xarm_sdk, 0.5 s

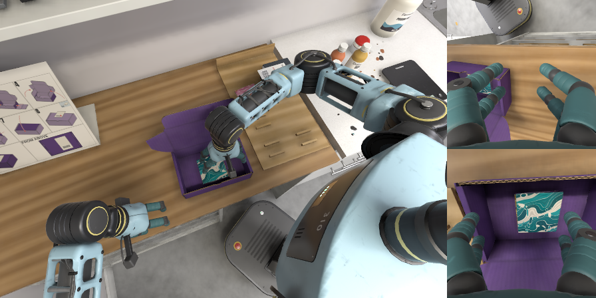R 376 -24 995, 1 1 -100, 56 83 1, 110, tips 19 -63 132, 19 63 131, -19 63 131, -19 -63 132. L 398 234 1050, -13 -23 -97, 51 82 -26, 46, tips 18 31 131, 19 -31 131, -19 -31 131, -19 31 131. Base. Camera 231 158 1638, 24 -30 -92, -77 -64 1
right.set_servo_cartesian([376.3, -23.8, 995.3, 179.4, 0.1, 145.9])
right.set_gripper_position(839)
right.move_thumb(18.6, -63.1, 131.5)
right.move_index(18.6, 63.3, 131.5)
right.move_middle(-18.6, 63.4, 131.4)
right.move_ring(-18.6, -63.4, 131.6)
left.set_servo_cartesian([397.7, 233.9, 1050.0, -164.9, 0.5, 148.3])
left.set_gripper_position(353)
left.move_thumb(18.5, 31.1, 131.2)
left.move_index(18.6, -31.5, 131.1)
left.move_middle(-18.6, -31.1, 130.7)
left.move_ring(-18.6, 30.9, 131.1)
base.move(0.0, 0.0, 0.0)

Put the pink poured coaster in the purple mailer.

right.set_servo_cartesian([300.8, -163.3, 1014.6, 190.4, -5.2, 130.4])
right.set_gripper_position(840)
right.move_thumb(18.6, -63.2, 131.6)
right.move_index(18.6, 63.6, 131.6)
right.move_middle(-18.6, 63.6, 131.4)
right.move_ring(-18.6, -63.6, 131.6)
left.set_servo_cartesian([397.6, 232.9, 1050.5, -165.1, 0.4, 148.3])
left.set_gripper_position(349)
left.move_thumb(18.5, 30.5, 131.0)
left.move_index(18.6, -31.3, 131.4)
left.move_middle(-18.6, -31.8, 130.7)
left.move_ring(-18.6, 30.9, 130.8)
base.move(0.0, 0.1, 0.0)
